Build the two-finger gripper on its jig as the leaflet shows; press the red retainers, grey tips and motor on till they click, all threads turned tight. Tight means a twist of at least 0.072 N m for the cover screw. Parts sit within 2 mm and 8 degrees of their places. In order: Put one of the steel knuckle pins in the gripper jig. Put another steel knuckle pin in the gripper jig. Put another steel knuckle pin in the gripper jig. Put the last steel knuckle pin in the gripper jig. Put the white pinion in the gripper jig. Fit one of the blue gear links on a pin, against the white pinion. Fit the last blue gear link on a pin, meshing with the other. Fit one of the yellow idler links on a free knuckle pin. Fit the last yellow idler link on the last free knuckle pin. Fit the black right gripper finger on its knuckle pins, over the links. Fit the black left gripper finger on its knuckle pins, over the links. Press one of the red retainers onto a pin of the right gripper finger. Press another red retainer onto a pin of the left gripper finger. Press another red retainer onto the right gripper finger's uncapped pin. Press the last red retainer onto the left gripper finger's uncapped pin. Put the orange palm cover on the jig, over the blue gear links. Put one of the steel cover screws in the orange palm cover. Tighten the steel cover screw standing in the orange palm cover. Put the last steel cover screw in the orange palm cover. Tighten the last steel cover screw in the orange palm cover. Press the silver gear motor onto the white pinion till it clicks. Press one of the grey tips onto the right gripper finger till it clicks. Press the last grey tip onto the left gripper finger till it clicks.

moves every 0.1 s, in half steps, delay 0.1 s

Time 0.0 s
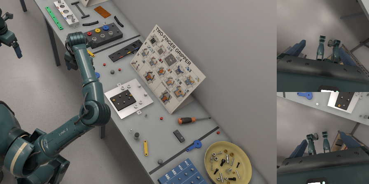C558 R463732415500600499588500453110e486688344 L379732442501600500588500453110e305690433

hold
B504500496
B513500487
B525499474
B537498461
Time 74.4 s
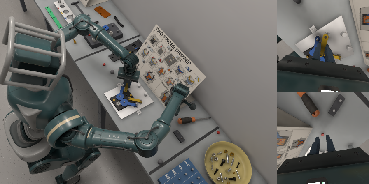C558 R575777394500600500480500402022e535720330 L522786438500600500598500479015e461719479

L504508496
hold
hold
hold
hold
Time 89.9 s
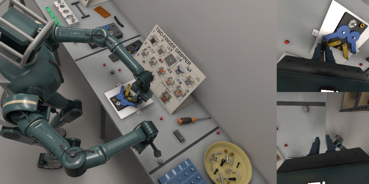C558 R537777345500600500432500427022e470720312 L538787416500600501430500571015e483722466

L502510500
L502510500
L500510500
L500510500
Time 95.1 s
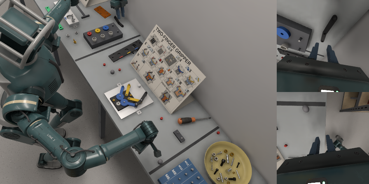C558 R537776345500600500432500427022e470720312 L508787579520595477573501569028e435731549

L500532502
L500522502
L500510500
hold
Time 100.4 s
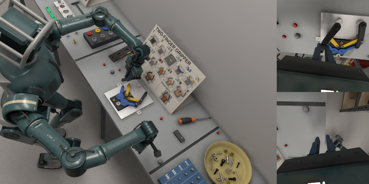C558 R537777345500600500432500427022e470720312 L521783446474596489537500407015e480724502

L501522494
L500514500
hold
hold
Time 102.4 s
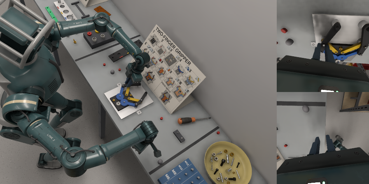C558 R537776345500600500432500427022e470720312 L522792445473596489536500407015e481729500

hold
L500502500
hold
L500502500500500500510
L500502500500500500507
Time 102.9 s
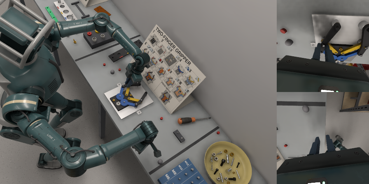C558 R537776345500600500432500427022e470720312 L522792445474596489536500407015e481729500

hold
hold
hold
hold
L500474500
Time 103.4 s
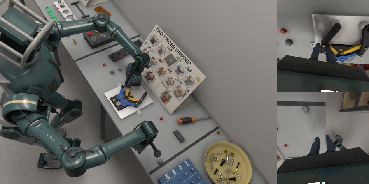C558 R537777345500600500432500427022e470720312 L522792445474596489536500407022e481729500

L498450502
L494454519502502496500
L488474541503504490500
L478490570505504484500e463474576
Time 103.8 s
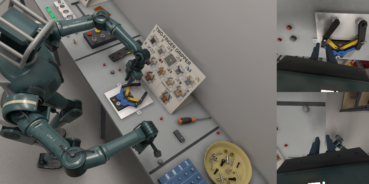C558 R537777345500600500432500427022e470720312 L521784447476597491535500406022e479724506

L468498593508504477506e448474593
L467500599510504475500e440484594
L470502591508504479500e439490582
L476510572507504483500
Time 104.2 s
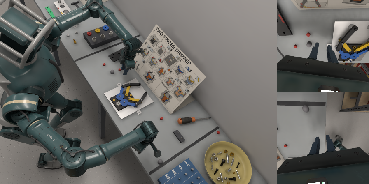C558 R537776345500600500432500427022e470720312 L514783467492600497532499405028e466720525

L483518554505502488500
L491530531503502494500
L495536514
L499532506502500500500
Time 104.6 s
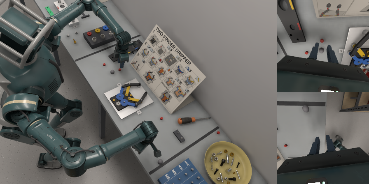C558 R537776345500600500432500427022e470720312 L511788477500600500530500405028e461722532

L500524502
L500514500
hold
hold
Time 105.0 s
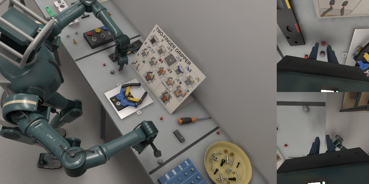C558 R537776345500600500432500427022e470720312 L510793477500600500530500405028e461724532

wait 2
L500510498
L498520496
L498526496
L498526498500500498500
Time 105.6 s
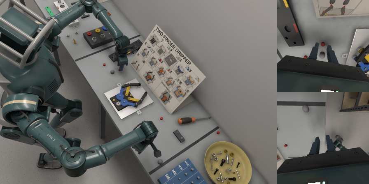C558 R537776345500600500432500427022e470720312 L510796477500600500530500405028e462725532

L500520500
L500514500
hold
L500502500
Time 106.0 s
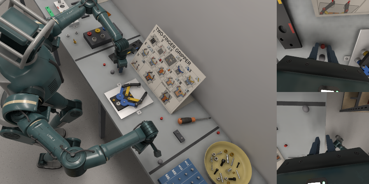C558 R537776345500600500432500427022e470720312 L510799477501600500530500405028e462727532

L500500500500500500472
hold
hold
hold
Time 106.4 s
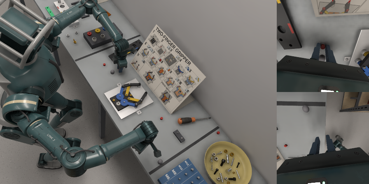C558 R537777345500600500432500427022e470720312 L510799477501600500530500405014e462727532

hold
hold
L500482500
L500464500
L500452498
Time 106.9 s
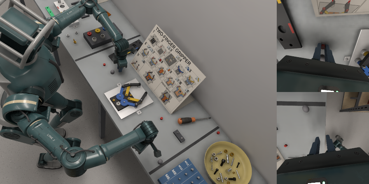C558 R537777345500600500432500427022e470720312 L510797477501600500530500405014e461725532

L501448492e499472494
L513454467
L526462435
L534478409
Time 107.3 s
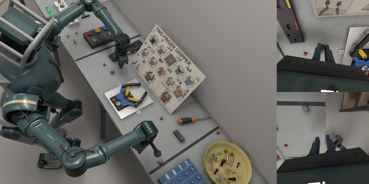C558 R537776345500600500432500427022e470720312 L512786471501600500530500405014e465720526

L539492394
L540500392498500500500
L540502392e549502401
L540502390e541502396
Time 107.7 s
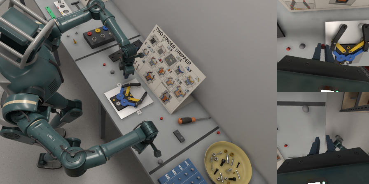C558 R537777345500600500432500427022e470720312 L521784449500600500530500405014e478720506

L540500390e534508390
L539500396e526512389
L537502402
L531502419
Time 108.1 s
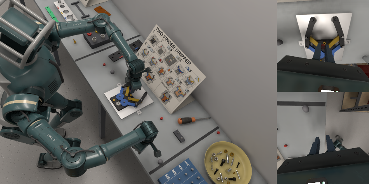C558 R537777345500600500432500427022e470720312 L530784425500600500531500405014e484722481

L524502438
L517506462
L508512481
L503510494
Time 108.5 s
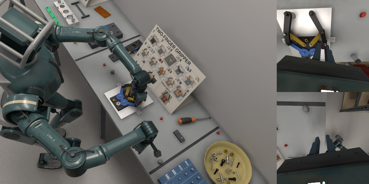C558 R537776345500600500432500427022e470720312 L534785413501600500530500405014e484725469

L502504498
hold
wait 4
L500502500
L502506500500500502500
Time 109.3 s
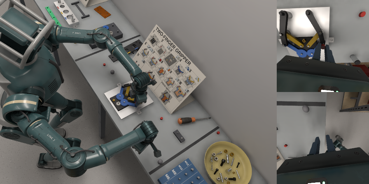C558 R537777345500600500432500427022e470720312 L534786413501600500530499405014e484726469

L502510500
L502510500
L502508502
L500508500
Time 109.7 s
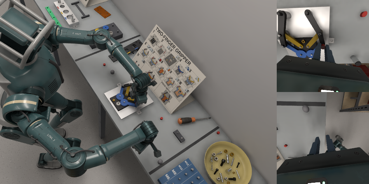C558 R537777345500600500432500427022e470720312 L535788413500600500530500405014e484727468

L500508500
hold
hold
hold
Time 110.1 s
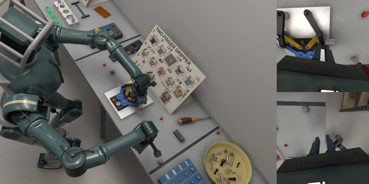C558 R537776345500600500432500427022e470720312 L535789413500600500530500405014e484728468

L500502500
L500506500
L500510500
L500512500
L498516500
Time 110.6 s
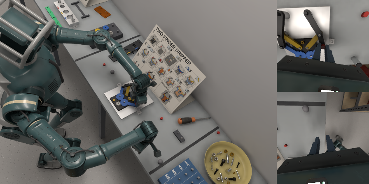C558 R537776345500600500432500427022e470720312 L535790413501600500530500405014e484728468

L498518500
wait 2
L500512500
L500508500
L500502500
L500500500502500500510
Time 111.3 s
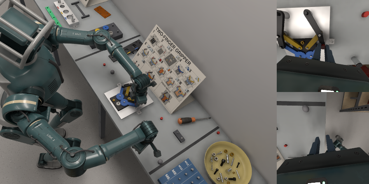C558 R537777345500600500432500427022e470720312 L535790413500600500530500405014e484728468

L500498500500500500507
L500498500500500500500
hold
L500498500
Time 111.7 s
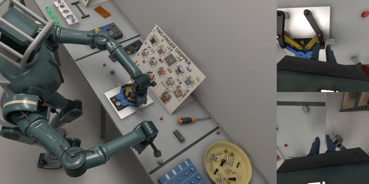C558 R537776345500600500432500427022e470720312 L535789413500600500530500405021e484728468

L500482500
L498466502
L489466517
L477476536
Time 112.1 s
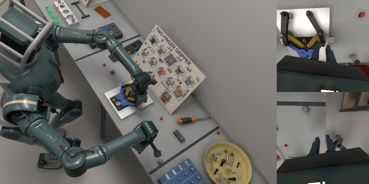C558 R537776345500600500432500427022e470720312 L534784414500600500530500405021e484724470

L460490564
L446496585500500500507
L436500596e479476620
L435500598e468478615
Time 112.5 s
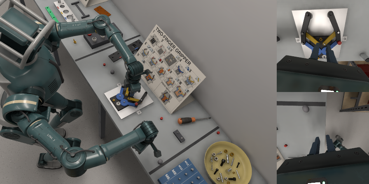C558 R537776345499600500432500427022e470720312 L523782431501600500530500405028e481719494

L435502600e460486612
L435500600502500502500
L435500600
L435502600
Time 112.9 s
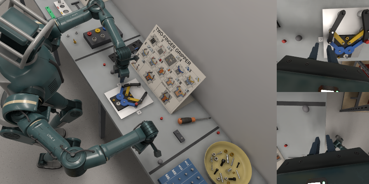C558 R537776345500600500432500427022e470720312 L508782453501600500530500405028e471717517

L435502600
L437500598e422506587
L440500592e419510578
L445502583e420512566
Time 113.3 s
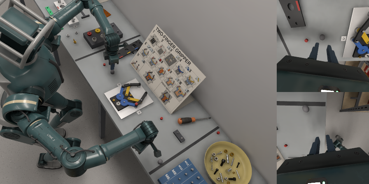C558 R537776345500600500432500427022e470720312 L494782474501600500530500405028e454719537

L458512566
L470520549
L483530530
L491536515
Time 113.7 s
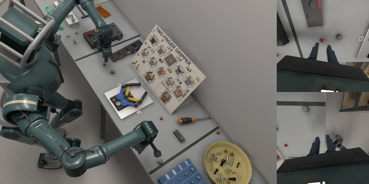C558 R537776345500600500432500427022e470720312 L487786485501600500530500405028e443723545

L496534504
L498526502
L500512500
hold
